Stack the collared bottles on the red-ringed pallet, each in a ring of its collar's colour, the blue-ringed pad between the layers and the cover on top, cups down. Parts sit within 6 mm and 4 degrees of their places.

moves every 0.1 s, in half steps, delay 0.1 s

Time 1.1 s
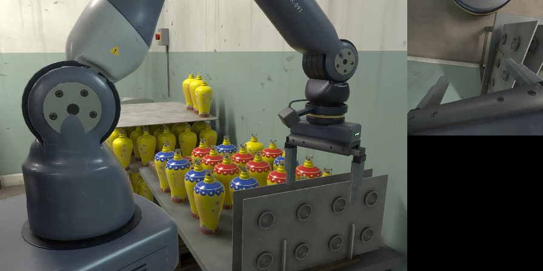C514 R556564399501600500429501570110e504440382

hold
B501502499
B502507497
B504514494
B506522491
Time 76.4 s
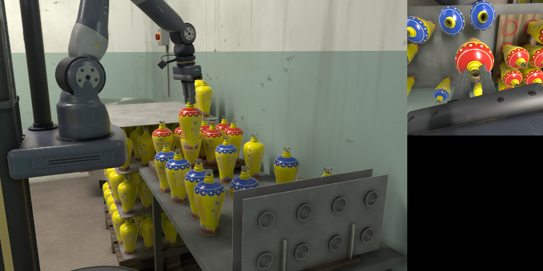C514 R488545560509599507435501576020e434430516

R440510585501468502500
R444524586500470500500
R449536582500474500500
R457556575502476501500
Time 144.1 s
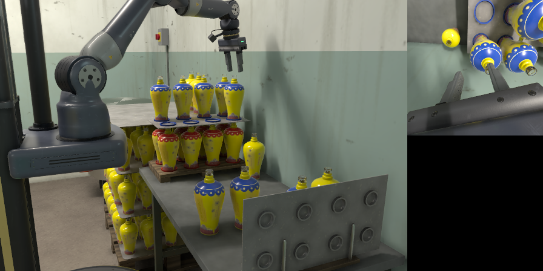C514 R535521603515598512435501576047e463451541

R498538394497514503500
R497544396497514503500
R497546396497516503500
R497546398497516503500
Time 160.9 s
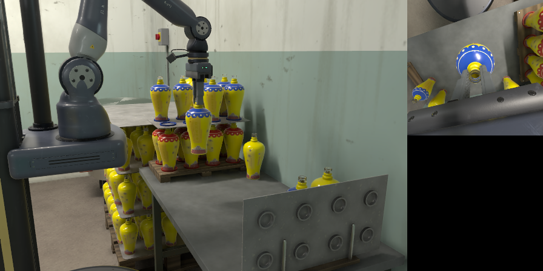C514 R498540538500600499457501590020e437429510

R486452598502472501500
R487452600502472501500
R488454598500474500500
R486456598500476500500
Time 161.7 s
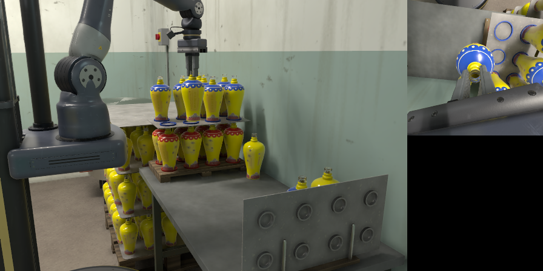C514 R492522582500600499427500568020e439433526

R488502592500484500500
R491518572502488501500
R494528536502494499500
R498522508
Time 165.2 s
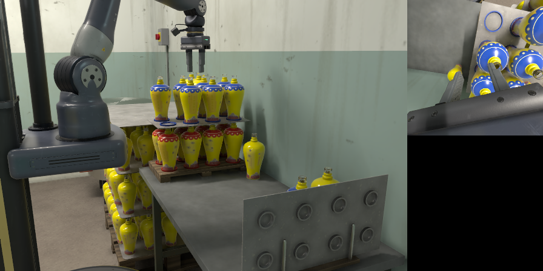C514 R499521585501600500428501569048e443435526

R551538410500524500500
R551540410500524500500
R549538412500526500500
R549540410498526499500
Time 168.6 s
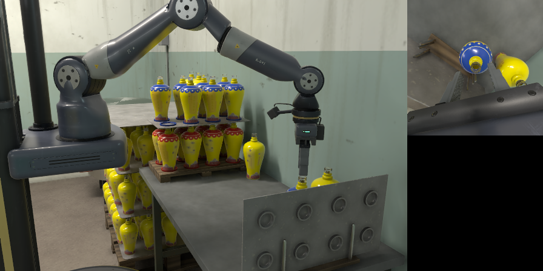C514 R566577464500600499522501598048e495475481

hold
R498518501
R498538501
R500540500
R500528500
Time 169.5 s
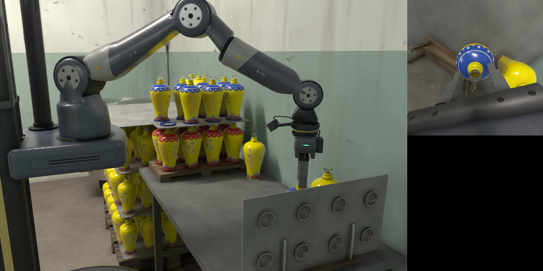C514 R566586464500600499522501598048e497480481

R498498499500502500460
R498498499500502500460
R498498499500500500460
R498498501500500500460
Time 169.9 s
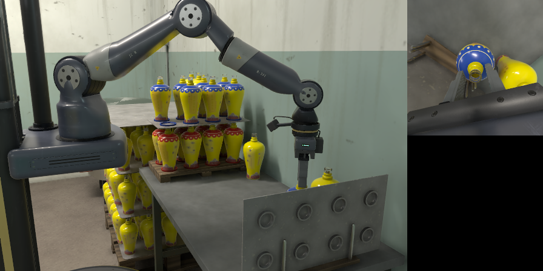C514 R566586464500600499523501597030e497480481

hold
hold
R498496499
R495484503
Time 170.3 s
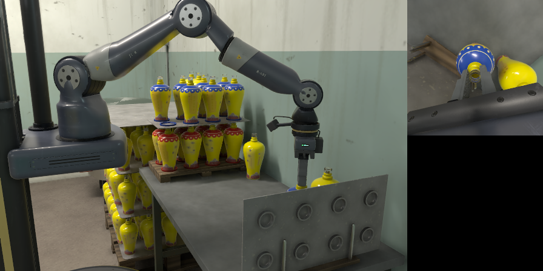C514 R566586464500600499523501597020e497480481

R487468509501498498500
R468452525501496498500
R448442540500494500500
R434440553500492500500
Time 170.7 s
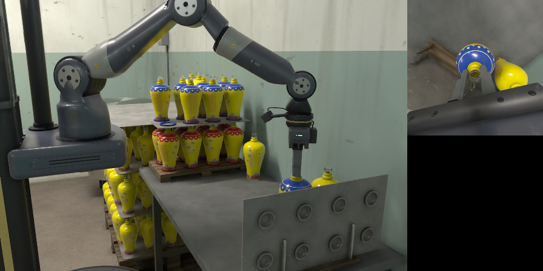C514 R560577469501600499520501598020e492469484

R426444561499490502500
R422450566499488502500
R422454566502488501500
R422456568502488501500
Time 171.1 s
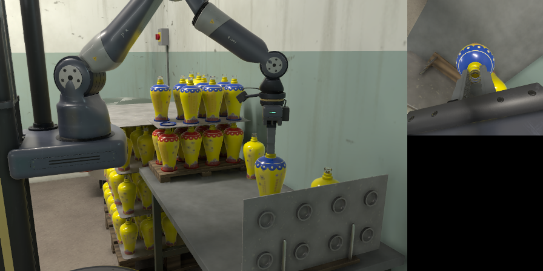C514 R544566484501600499512501599020e479452492

R425456569500486500500
R427456569499484502500
R427456569499482502500
R429456572500480500500
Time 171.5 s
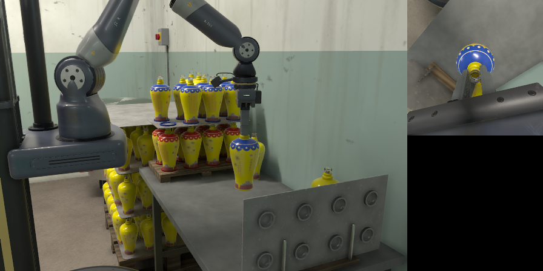C514 R528557499501600499500501600020e465441500

R431456572502480501500
R433456573502478501500
R434456575500476500500
R436456576500474500500
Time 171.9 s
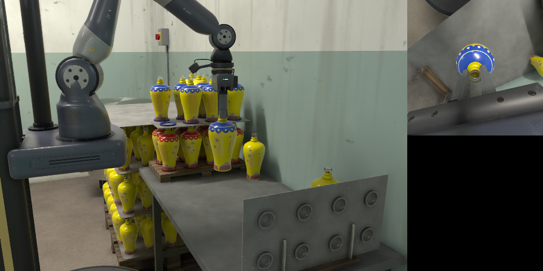C514 R513548516501600499483501599020e450433505

R437456578499472502500
R439458579499472502500
R441458579502470501500
R441456579502470501500
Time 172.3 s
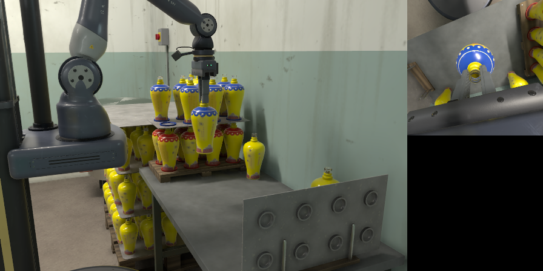C514 R500538534501600499462501593020e437429508

R443456580500468500500
R447456583500468500500
R445456587502468501500
R447454587502468501500
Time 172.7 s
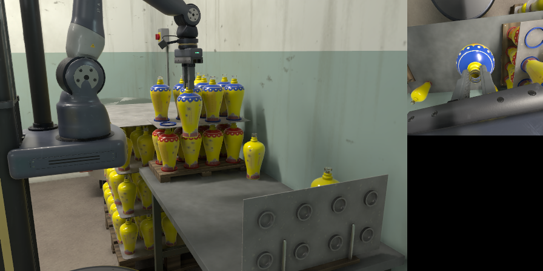C514 R488529552501600499441501581020e428428509

R450456586500468500500
R451456588500468500500
R453458591501470502500
R452464593501470502500
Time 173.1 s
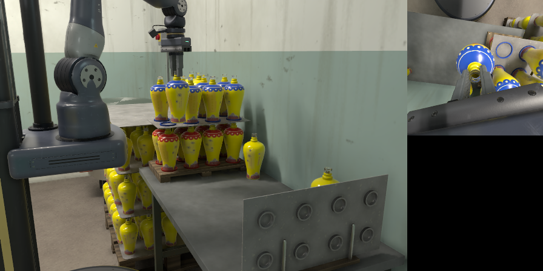C514 R477520571501600499424501565020e426428512

R454478593502472501500
R461506585502476501500
R467530570500482500500
R481538540500490500500
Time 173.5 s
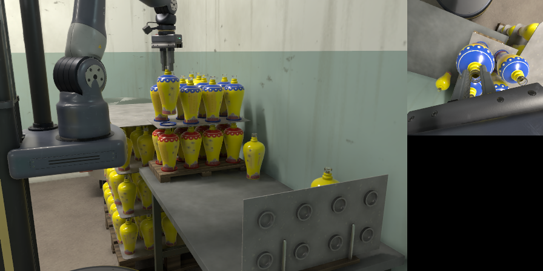C514 R468521590501600499413501550020e428430522

R494532515
R500516500
R501504498
hold
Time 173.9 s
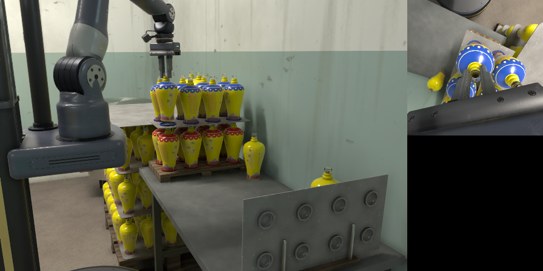C514 R467526592501600500413501549020e430431525

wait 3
R501498496
R502498494
hold
hold
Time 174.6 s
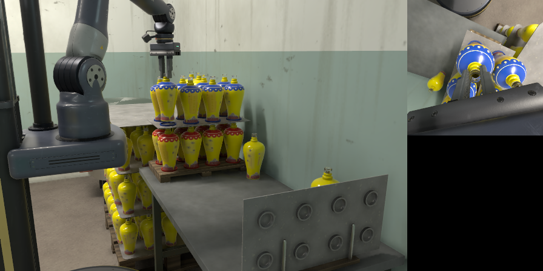C514 R467526592501600500413501549020e430431525

hold
R501508498
R502518499
R502520499
R501516498
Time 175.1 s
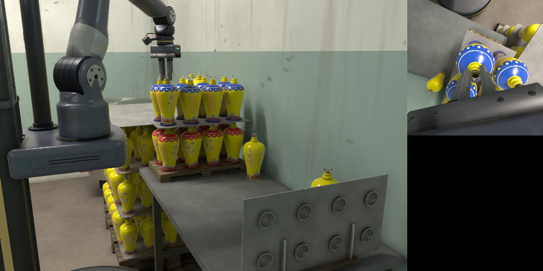C514 R468529592501600500413501549020e430431526

R499508498
hold
hold
R501500498500498500528
hold
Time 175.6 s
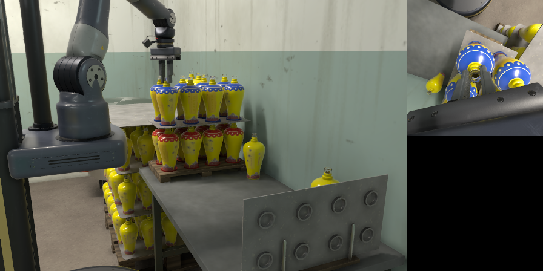C514 R468530592501600500413501549020e431432526

hold
hold
hold
hold
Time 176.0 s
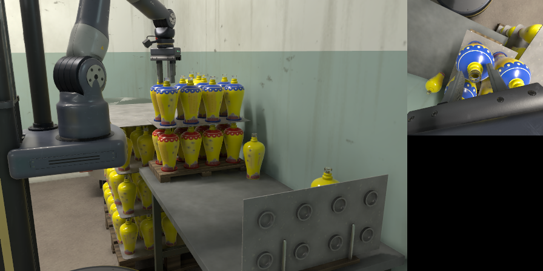C514 R468530592501600500412501548048e431432527

R499492496
R501478496
R508460486500504500500
R520444466500510500500
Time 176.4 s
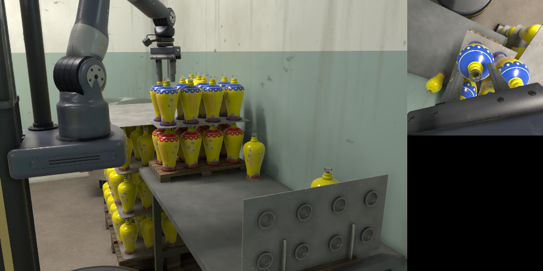C514 R468527591501600500412501548048e430431524

R534448445502514499500
R548472424502518499500
R555498413500520500500
R557514412500522500500
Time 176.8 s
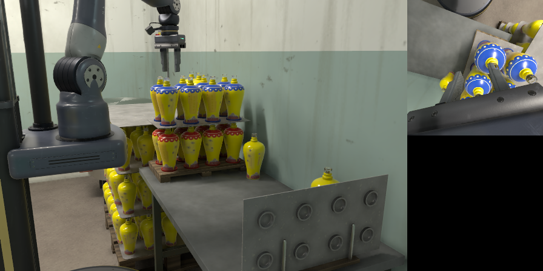C514 R476519578502600501419501558048e428428514

R557524412502522499500
R555528413503520497500
R555530411501520496500
R557532412501518496500
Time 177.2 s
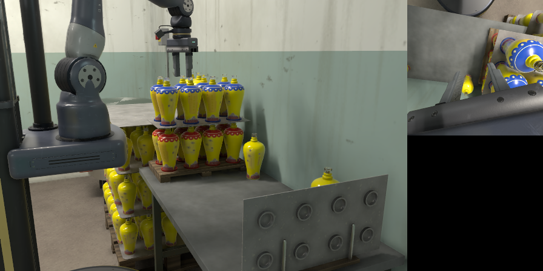C514 R488525559503600502429500570048e428428509

R556530416501516496500
R556530416501516496500
R554530415503514497500
R556532414503510495500
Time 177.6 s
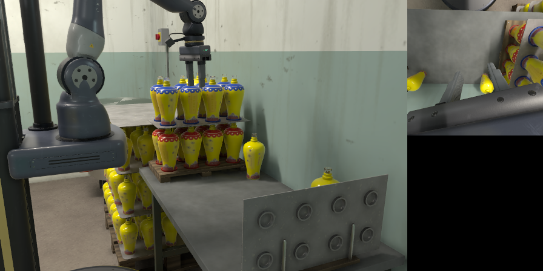C514 R500531540505600503439500579048e433428507

R556530414502508494500
R556530416502508494500
R558530416503508495500
R558530414503506495500
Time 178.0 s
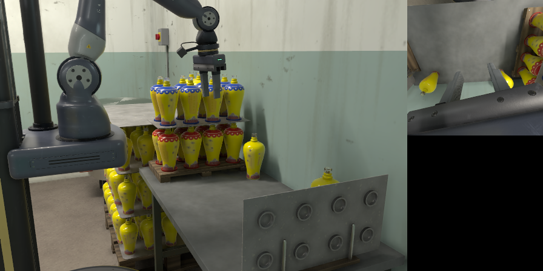C514 R512538521509599506444500583048e441430504

R558530414502504494500
R556530414502504494500
R556530416502504494500
R556530414502504494500
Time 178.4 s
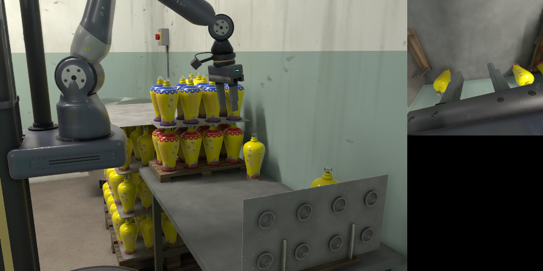C514 R524545502512599508447500585048e453434498

R556530414502502494500
R556530416502504494500
R556530414501504496500
R556528416501506496500
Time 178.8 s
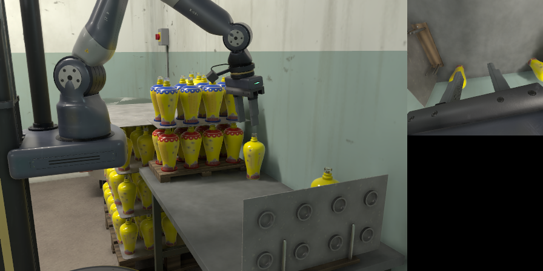C514 R537552483516598509449501586048e465441489

R556530414501506496500
R554530415501506496500
R553530417501508498500
R553528417501508498500
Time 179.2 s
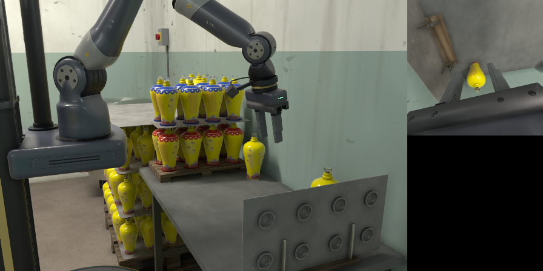C514 R549558464518598509453500588048e475451479

R556528414501508498500
R555528413499508498500
R554530415499510498500
R550526422501510498500
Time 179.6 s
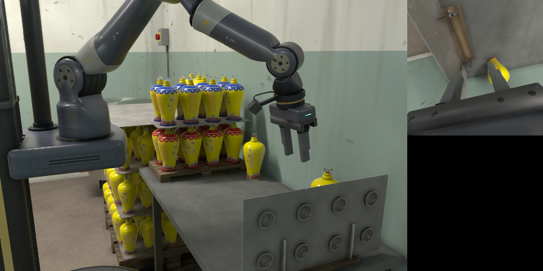C514 R561565445520598508458501591048e484466468

R541522434500508500500
R527514455498506499500
R514506479
R506500491
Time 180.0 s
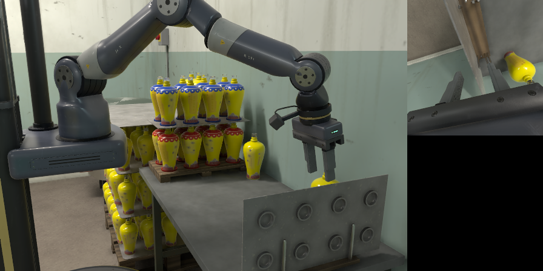C514 R568569432520598507464500593048e489476463

hold
R498498501
hold
R497510503
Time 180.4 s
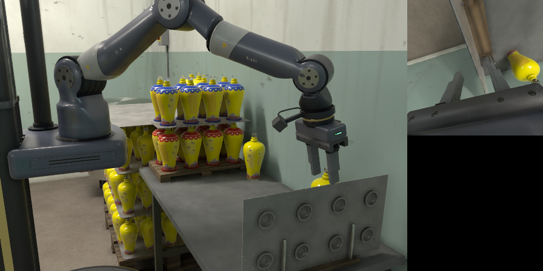C514 R569570432520598507464501593048e489477463

R497532503
R497552503
R497560503
R498554501
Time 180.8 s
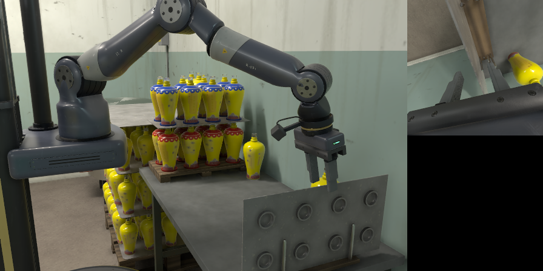C514 R569578432520598507464501593048e491481462

R498536499
R498520499
hold
hold
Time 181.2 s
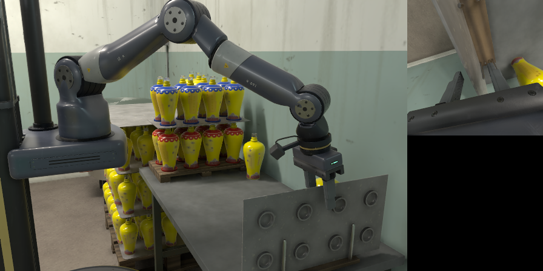C514 R569586432520598507464501593048e492485461

hold
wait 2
R497498503
hold
hold
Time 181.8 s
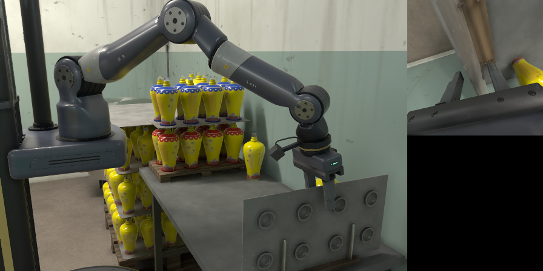C514 R568585432520598507464501593048e492484461

hold
R498498501500500500460
R498498501500500500460
R499498502500500500460
R500498500500500500463
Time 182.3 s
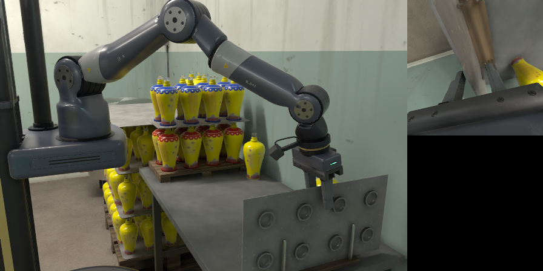C514 R568585433520598507464501593032e492484462

hold
hold
R498498501
hold
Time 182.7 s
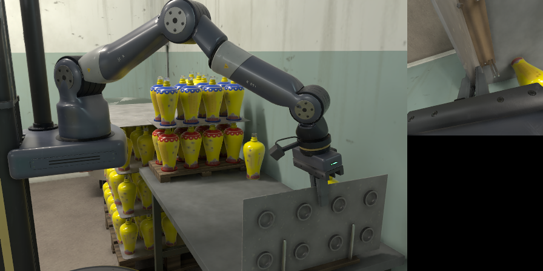C514 R569585432520598507464501593003e492484461

R497490503
R497476503
R497448503
R497418503
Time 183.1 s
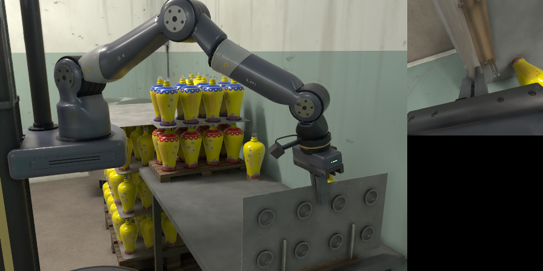C514 R568582432520598506464502593003e491481462

R497398503
R497388503
R497386503
R496386507502500501500
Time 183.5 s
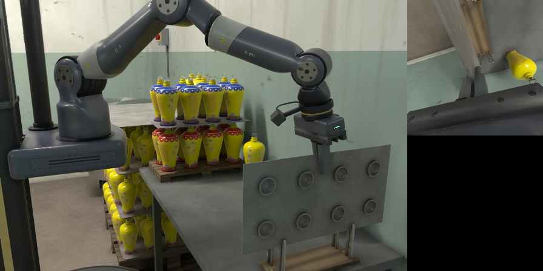C514 R568561433520598507464501593003e486470465

R490390520504500501500
R480400542510500503500
R472420567514500504500
R464446588515500506500
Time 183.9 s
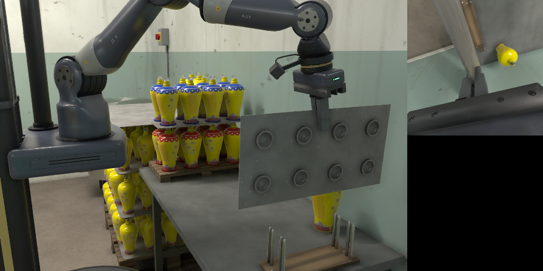C514 R566538439519598512464496593003e480460469

R458462601517500507500
R455474606521500508500
R454482608524500511500
R454484610528500512500
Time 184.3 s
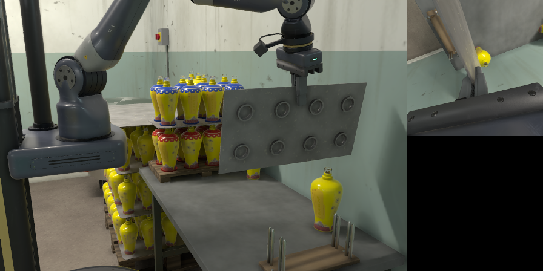C514 R557531461514596525465481592003e473450478

R454482608532500513500
R455480606534500513500
R457482604536498514500
R458482601538498514500
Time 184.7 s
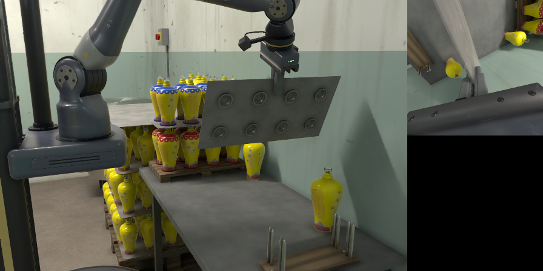C514 R548527485505588547467457584003e469446483

R460482593538500514500
R461482589536500514500
R463480590535500516500
R464480588535500516500
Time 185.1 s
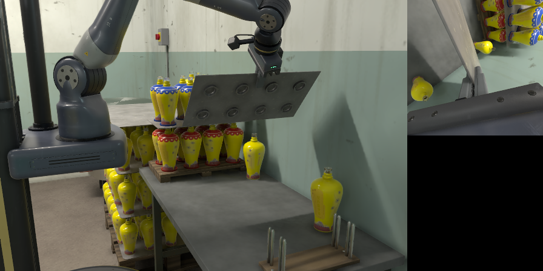C514 R540524506497572569473433569003e468444486

R464480586538500514500
R461478589538500514500
R463478591536500514500
R460478595536500514500
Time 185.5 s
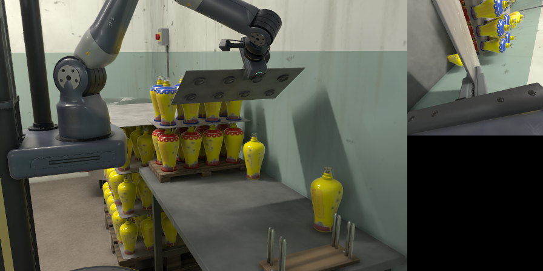C514 R532519525490551585481415549003e468444490

R459478599536500514500
R458478601534500513500
R458478603532500513500
R458478603528500512500
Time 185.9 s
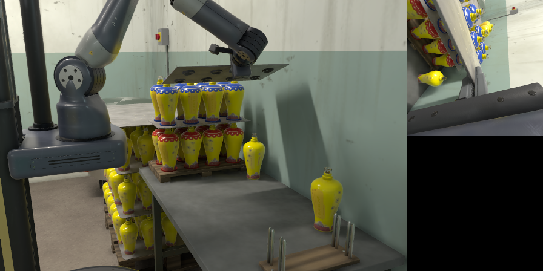C514 R524515547486526595490404525003e468443497

R458478603524500511500
R458480603521500508500
R458484601517500507500
R458486601515500506500
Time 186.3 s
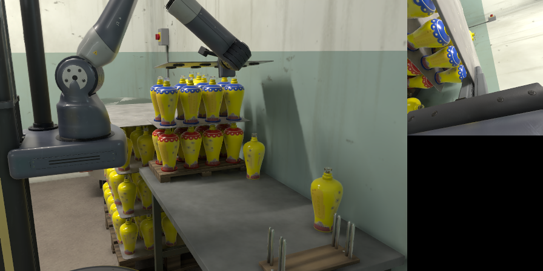C514 R515510570485509598496400509003e467442507

R458494601511500505500
R458504601508500502500
R460520595
R466540580502500501500
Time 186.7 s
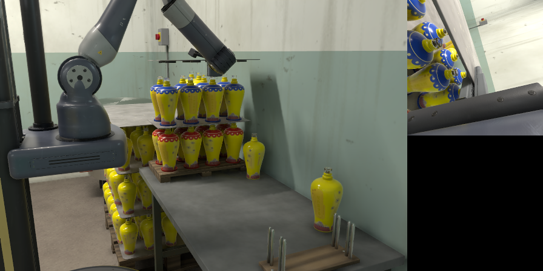C514 R506510593485502599499400501003e465443519

R476548558
R488544530
R496528507
R498512499
